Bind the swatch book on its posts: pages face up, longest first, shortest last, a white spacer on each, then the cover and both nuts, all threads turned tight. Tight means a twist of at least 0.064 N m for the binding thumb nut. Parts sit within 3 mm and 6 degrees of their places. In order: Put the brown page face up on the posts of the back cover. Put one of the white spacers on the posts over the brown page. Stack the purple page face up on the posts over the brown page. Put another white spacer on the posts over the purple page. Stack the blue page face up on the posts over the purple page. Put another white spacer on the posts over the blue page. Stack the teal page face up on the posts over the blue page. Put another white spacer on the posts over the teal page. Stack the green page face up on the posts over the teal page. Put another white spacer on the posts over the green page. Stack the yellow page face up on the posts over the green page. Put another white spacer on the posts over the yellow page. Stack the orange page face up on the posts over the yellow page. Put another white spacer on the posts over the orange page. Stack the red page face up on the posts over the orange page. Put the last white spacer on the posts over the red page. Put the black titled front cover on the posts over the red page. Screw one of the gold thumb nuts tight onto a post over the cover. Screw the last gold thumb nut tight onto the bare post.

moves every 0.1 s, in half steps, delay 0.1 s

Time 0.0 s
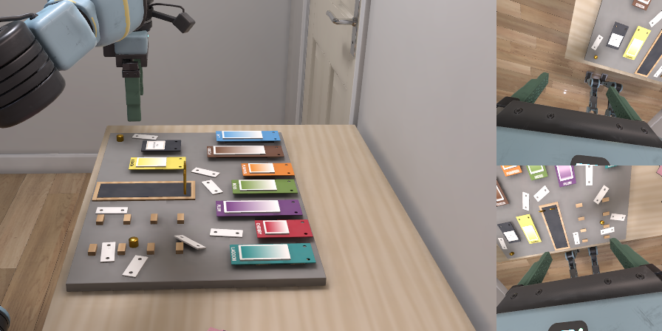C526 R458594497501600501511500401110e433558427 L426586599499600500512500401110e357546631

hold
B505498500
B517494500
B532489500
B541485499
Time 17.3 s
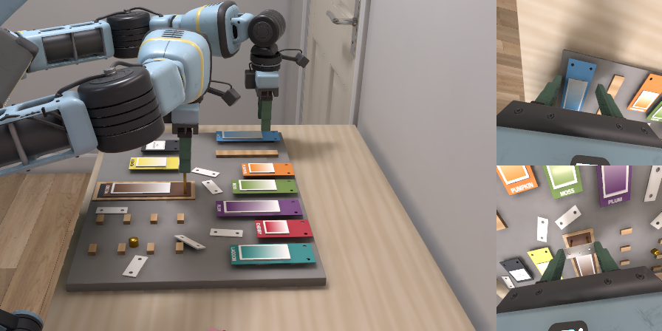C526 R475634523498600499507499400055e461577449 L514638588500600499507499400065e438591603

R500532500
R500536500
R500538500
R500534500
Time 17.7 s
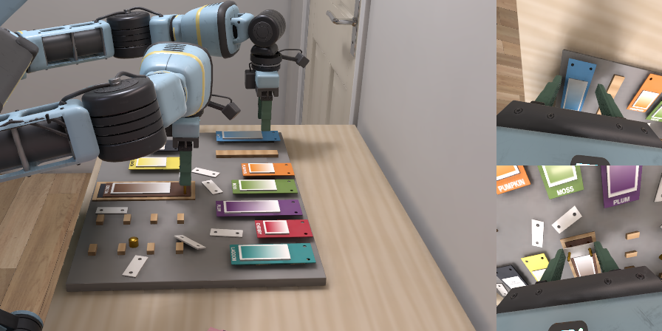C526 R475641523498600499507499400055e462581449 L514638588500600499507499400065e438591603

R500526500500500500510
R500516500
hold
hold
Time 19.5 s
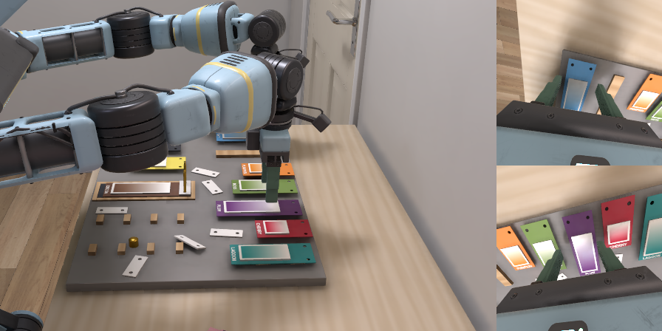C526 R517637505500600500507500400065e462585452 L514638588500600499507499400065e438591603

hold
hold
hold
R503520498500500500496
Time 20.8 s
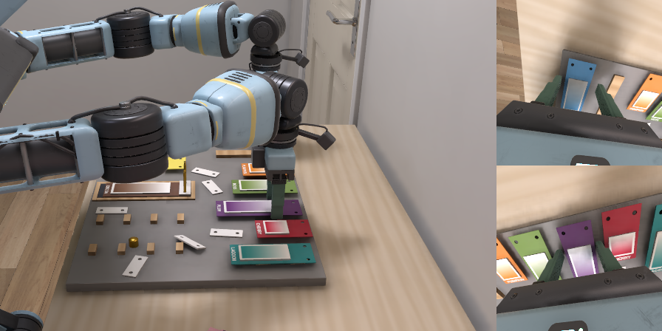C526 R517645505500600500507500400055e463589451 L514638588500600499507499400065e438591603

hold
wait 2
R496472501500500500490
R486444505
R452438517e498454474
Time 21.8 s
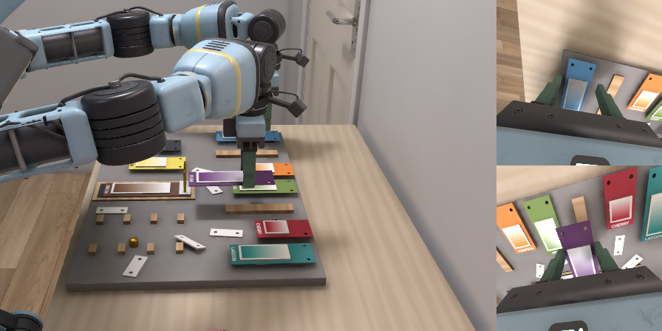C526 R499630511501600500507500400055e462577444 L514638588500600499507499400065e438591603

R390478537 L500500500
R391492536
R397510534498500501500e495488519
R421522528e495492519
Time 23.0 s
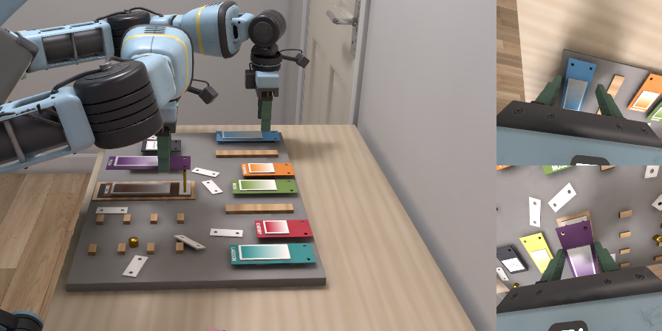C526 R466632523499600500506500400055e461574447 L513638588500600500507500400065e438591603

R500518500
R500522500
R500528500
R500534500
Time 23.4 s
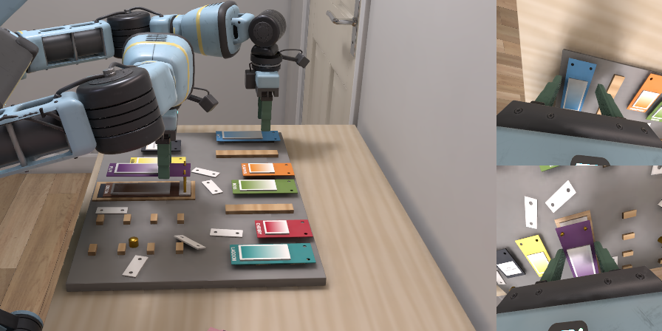C526 R466637523499600500506500400055e461576447 L513638588500600500507500400065e438591603

R500536500
R500532500
R500526500500500500510
R500514500
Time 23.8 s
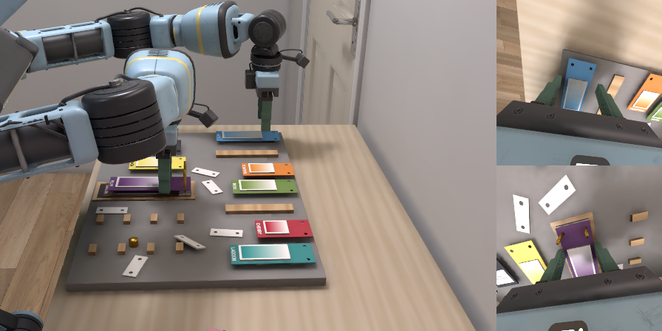C526 R466644523499600500506500400061e462580447 L514638588500600500507500400065e438591603

hold
hold
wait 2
R499484488
R496470472500504500500
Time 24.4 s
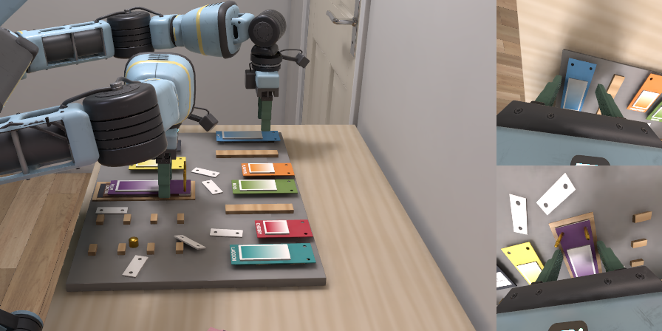C526 R466644522499600500506500400065e462580446 L514638588500600500507500400065e438591603

R493476442500508500500
R490492412500512500500e500482414
R490498399500512500500
R487496399500512500500
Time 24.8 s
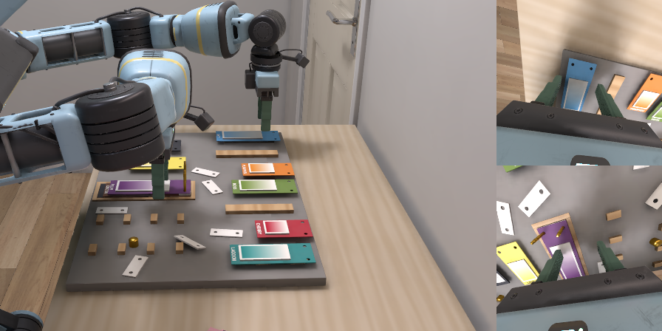C526 R464640508500600500499500400065e462576429 L514638588500600500507500400065e438592603

R487496399498514501500
R487498399498514501500
R487498399498512501500e470498399
R487496399500512500500e461496401
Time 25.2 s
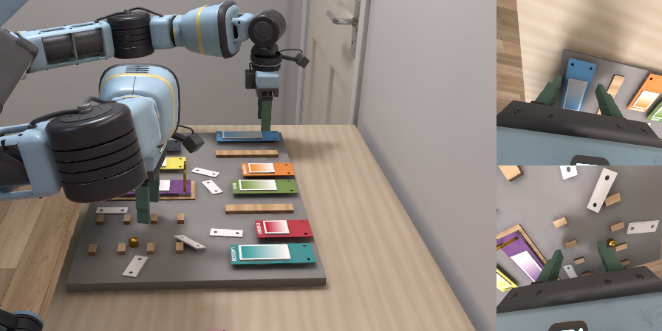C526 R461639486500600500489500401065e457576407 L514638588500600500507500400065e438591603

R487496401500514500500e456502407
R489498407498512501500e454506414
R492498428498510501500
R493498452
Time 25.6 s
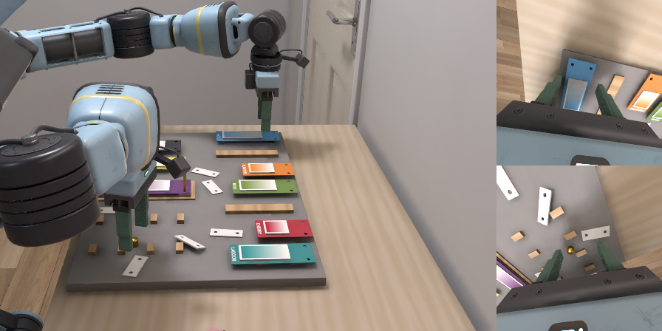C526 R458639465500600500480500402065e447577388 L513638588500600500507500400065e438591603

R496500475
R499500493500502500500
hold
hold
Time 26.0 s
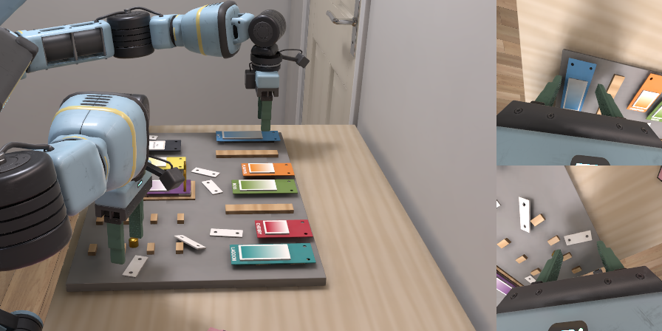C526 R458639460500600500478500402065e445578385 L514638588500600500507500400065e438591603

hold
R500520497
R500540497497502500500
R500540497
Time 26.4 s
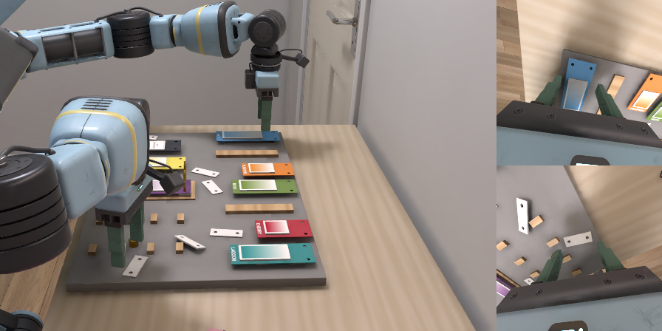C526 R458644460500600499477499403065e446580385 L513638588500600500507500400065e438591603

R500528500
R500514500
R500504500
hold
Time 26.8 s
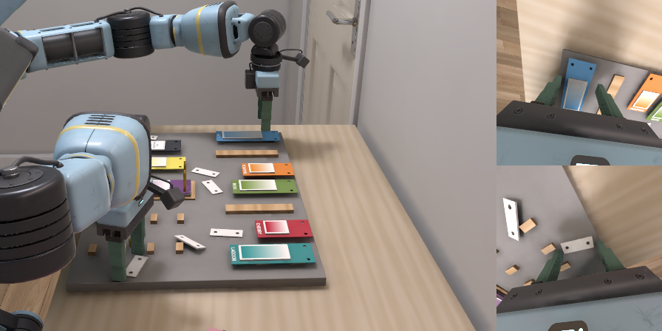C526 R458646460500600499477499403065e447582385 L513638588500600500507500400065e438591603

R500502500500500500483
hold
hold
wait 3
R501476504498500501490
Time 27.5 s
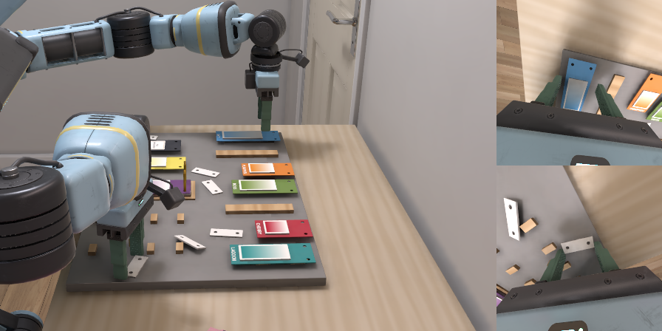C526 R458646460500600500477500403055e446582385 L513638588500600500507500400065e438591603

R504452515e504468515
R511452550500492500500e523464546
R518464585502486499500e541470579
R524474603502484499500
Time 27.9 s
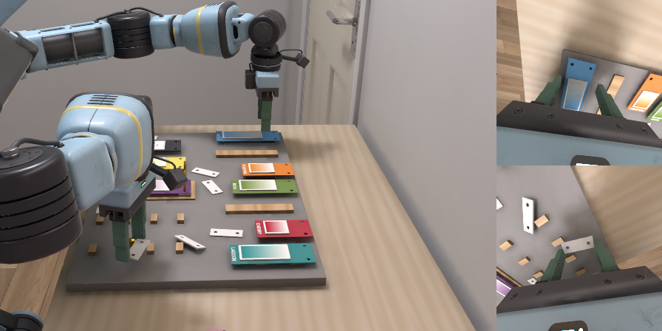C526 R459638467500600499481499402055e451575395 L513638588500600500507500400065e438591603

R525476604500484497500
R522478604500484497500
R522478604502484499500e526486602
R524480606502484499500e518488602
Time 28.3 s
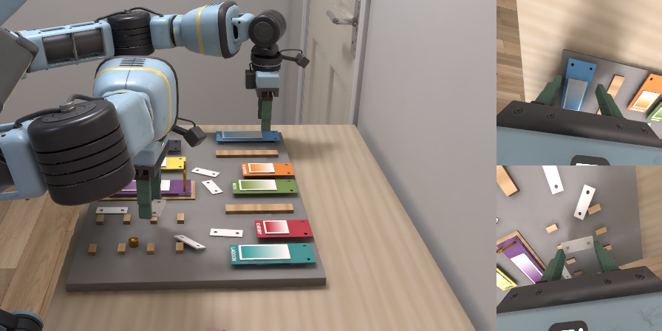C526 R465633490501600499493499400055e459572418 L513638588500600500507500400065e438591603

R525480604500486497500e512492600
R522490604502486499500e508502605
R522498600502488499500e502506597
R517506578502492499500
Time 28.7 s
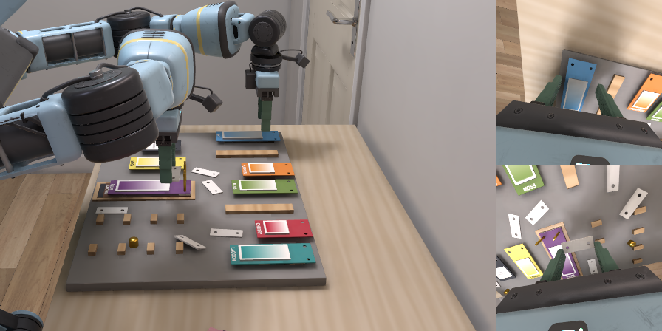C526 R470630513501600500504499400055e461572440 L514638588500600500507500400065e438591603

R513508553500496497500
R508508527 L500500500
hold
hold
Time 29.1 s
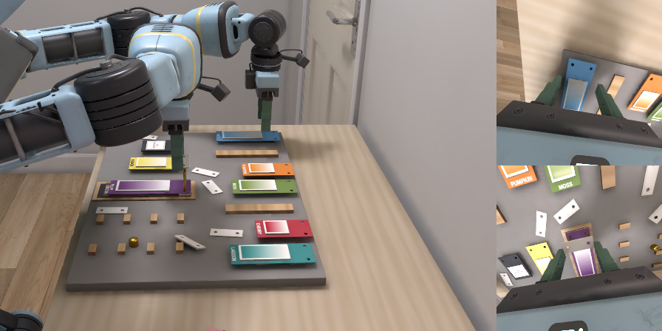C526 R472631523502600499507499400055e460573448 L514638588500600500507500400065e438591603

hold
R500502497 L500510500
R500508497502500499500 L500520500
R502516499 L501524502
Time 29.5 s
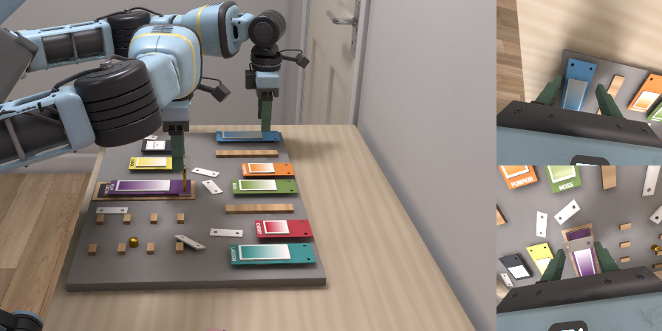C526 R472631523503600500507500400055e461574447 L513640588500600500507500400065e438592603

R502524499 L501524502
R500534500 L502520499
R498542501 L502514499
R500542500 L500512500
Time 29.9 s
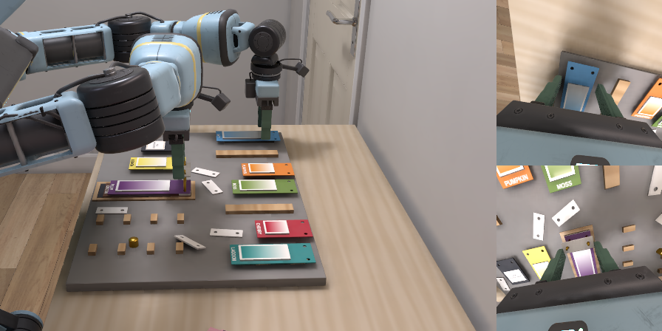C526 R472637523503600500506500400055e461577447 L514644588500600500507500400065e438594603

R500534500 L500512500
R500520500
R500508500 L500502500
hold
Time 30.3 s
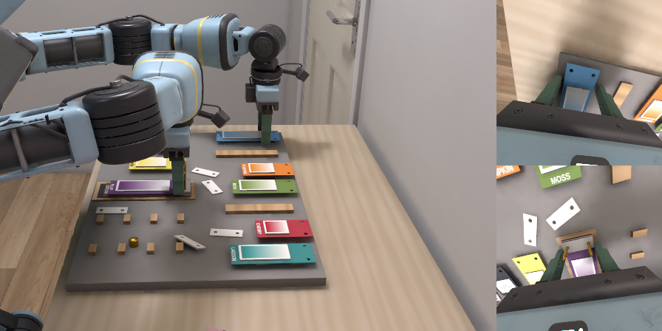C526 R472644523503600500507500400055e462580447 L514646588500600500507500400065e438595603

R500500500500500500510 L500500500502500499483
hold
hold
hold
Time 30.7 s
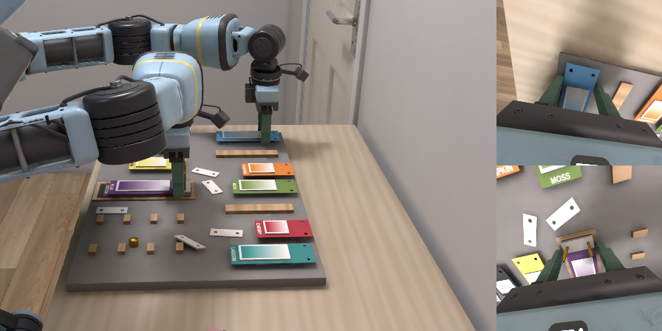C526 R472644523503600500507500400065e462580447 L514646588500600500507500400055e438595604

hold
hold
R502470499 L494476492500500500490
R505440494 L484456479
R517416482 L464458450
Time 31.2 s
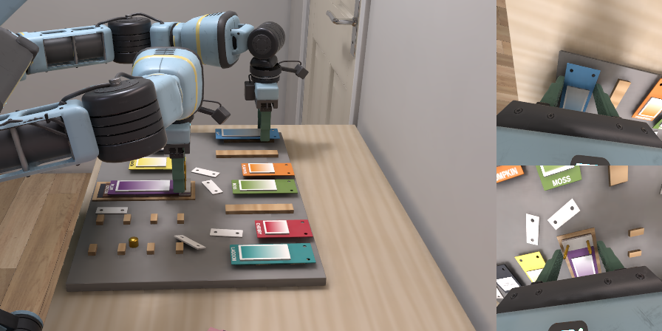C526 R473635522503600500507500400065e461577447 L511640585501600501507500400055e437593605

R531412466e491456472 L447474422e483488523
R553428444e493464458 L439482411e488490517
R566454429500500503500 L436482411e493496511
R574478420 L436482411e498494501
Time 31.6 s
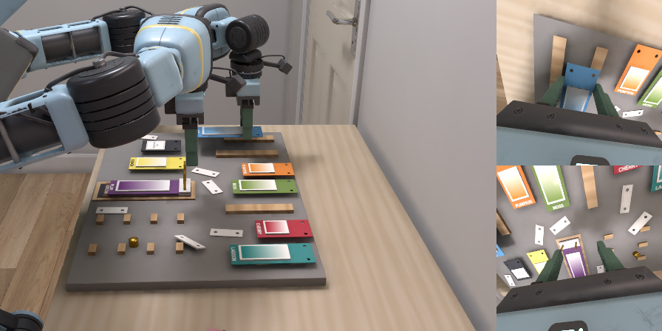C526 R483622511502600500507500400065e460570438 L500636568501600501507501400055e435592609

R579492416 L436482408e502492496
R579500416 L435482406e507492489
R579502416498498501500 L436484408e513490480
R578496417 L437480409
